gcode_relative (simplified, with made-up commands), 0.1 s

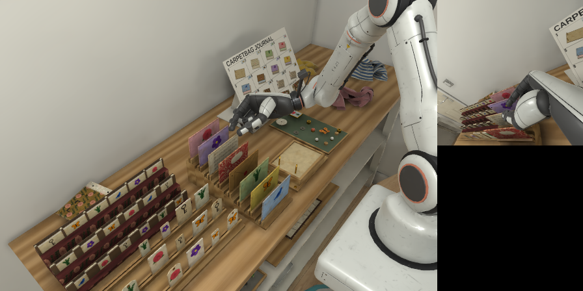R 597 -54 991, 5 94 -34, 99 -9 -9, 2, tips 21 49 177, 22 83 178, 9 62 105, -14 57 94, -30 56 85. Base. Camera 62 594 1634, 53 -55 -65, -74 -67 -3

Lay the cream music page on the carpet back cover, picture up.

G91 G1 X0.7 Y0.8 Z-4.1
